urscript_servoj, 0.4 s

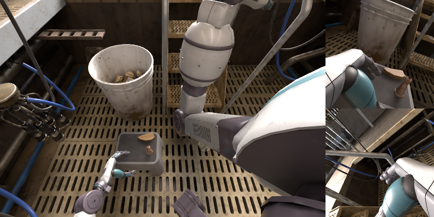R joints 71 12 31 140 123 103 -89, 480 -660 956, 59 -74 -33, -81 -56 -19, 119, tips 21 -14 152, 30 130 154, 6 130 155. L joints 39 30 -40 101 64 -30 12, 518 -44 316, -24 -71 -66, -95 32 0, 88, tips 21 -4 153, 30 -112 154, 6 -112 154. Torso joints 185. Camera 261 -51 1111, 40 -40 -82, -71 -71 0
servoj([1.2421, 0.2164, 0.5448, 2.4391, 2.1416, 1.7945, -1.5480]) # right
rq_move(0) # right
set_thumb([0.021, -0.014, 0.152]) # right
set_index([0.030, 0.130, 0.154]) # right
set_middle([0.006, 0.130, 0.155]) # right
servoj([0.6788, 0.5305, -0.7008, 1.7579, 1.1128, -0.5196, 0.2039]) # left
rq_move(67) # left
set_thumb([0.021, -0.004, 0.153]) # left
set_index([0.030, -0.112, 0.154]) # left
set_middle([0.006, -0.112, 0.154]) # left
set_torso([0.185])

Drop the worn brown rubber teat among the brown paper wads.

servoj([0.7721, 0.4860, -0.7839, 1.6698, 1.2260, -0.5681, 0.0733]) # left
rq_move(126) # left
set_thumb([0.022, -0.020, 0.153]) # left
set_index([0.030, -0.096, 0.154]) # left
set_middle([0.006, -0.098, 0.154]) # left
